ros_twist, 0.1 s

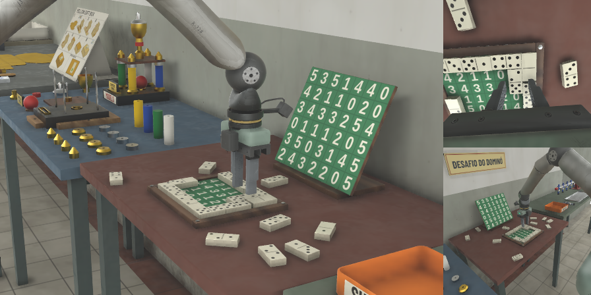R 613 -83 48, 0 0 -100, 2 -100 0, 40. Base. Camera -6 -1122 475, 46 84 -28, 88 -48 0

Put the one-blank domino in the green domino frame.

twist: {linear: {x: 0.063, y: -0.189, z: 0.012}, angular: {x: -0.01, y: -0.01, z: 0.68}}
gripper: {position: 0.040}
cmd_vel: {linear: {x: 0.000, y: 0.000}, angular: {z: 0.00}}
